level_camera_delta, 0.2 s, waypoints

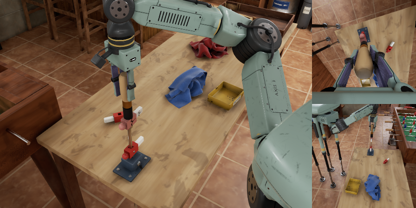R -83 478 628, 0 100 0, -66 0 75, 30. Base. Camera 806, 0 64 77, 100 0 0

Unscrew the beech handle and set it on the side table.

R500500500500444500470 B500500500
